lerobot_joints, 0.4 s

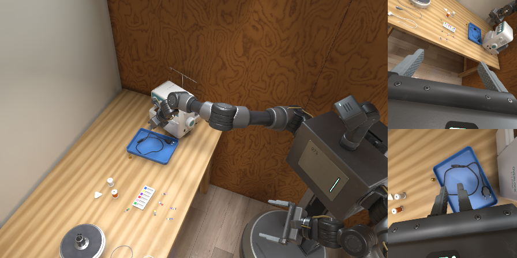R joints 108 5 110 73 47 8 68, 624 -646 200, 30 -41 -86, -88 -46 -9, 20. L joints 95 45 -58 136 -63 -7 -33, 473 87 371, 45 -74 -51, -71 -64 29, 110. Torso joints 696. Base. Camera 958 385 1337, -34 -59 -73, -89 45 4
{"right_j1.pos": 107.8, "right_j2.pos": 5.0, "right_j3.pos": 109.5, "right_j4.pos": 73.1, "right_j5.pos": 46.9, "right_j6.pos": 8.2, "right_j7.pos": 68.2, "right_grip.pos": 19, "left_j1.pos": 95.0, "left_j2.pos": 45.4, "left_j3.pos": -58.0, "left_j4.pos": 136.1, "left_j5.pos": -63.3, "left_j6.pos": -6.8, "left_j7.pos": -32.6, "left_grip.pos": 100, "t1.pos": 696.4, "forward.pos": 0.0, "left.pos": 0.0, "turn_left.pos": 0.0}

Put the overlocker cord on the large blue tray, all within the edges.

{"done": true}
